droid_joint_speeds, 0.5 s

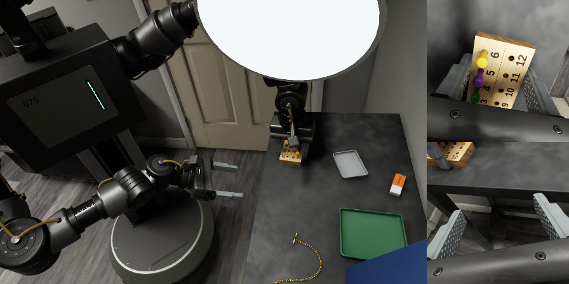R joints 70 -8 -99 94 -16 -43 -93, 437 290 31, 37 80 -47, 91 -42 0, 84. L joints -46 133 8 111 -38 12 -93, 439 486 14, -1 0 -100, -78 -63 0, 60. Torso joints 628. Camera 879 117 654, -69 23 -69, 48 85 -20

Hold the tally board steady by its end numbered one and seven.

[0.00, 0.00, 0.00, 0.00, 0.00, 0.00, 0.00, 0.23, 0.10, 0.02, 0.01, 0.01, -0.07, 0.08, 0.15, 0.55, 0.000]
